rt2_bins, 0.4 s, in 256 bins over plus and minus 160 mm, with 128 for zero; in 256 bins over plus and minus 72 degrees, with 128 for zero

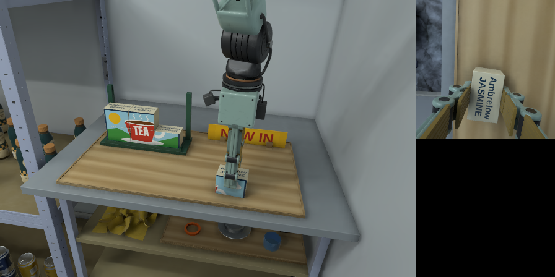R 771 -283 65, 0 0 -100, 100 -8 0, 49. Camera 116 -294 520, 87 11 -48, 15 -99 5

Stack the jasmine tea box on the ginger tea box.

0 138 140 155 128 128 128 186
